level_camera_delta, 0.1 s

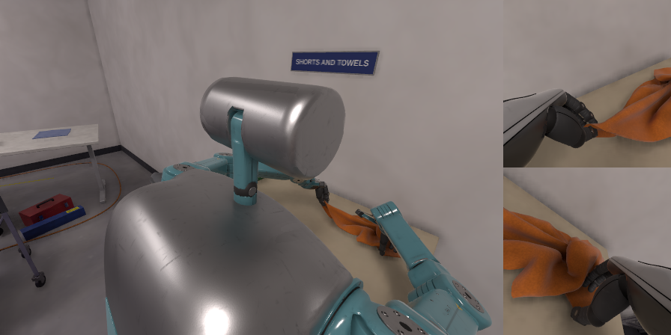R 501 602 612, 1 100 0, 91 -1 42, 40, tips 15 20 124, 21 75 125, 4 76 125. L 324 550 827, 32 94 -13, -59 9 -80, 0, tips 16 -41 123, 25 -54 125, 5 -51 124. Base. Camera 1438, 1 42 91, 100 -2 0

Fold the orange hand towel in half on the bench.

R496505498499500501463t502527492i499481495m500489497 L500500500t502475488i495518491m500507496 B500500500
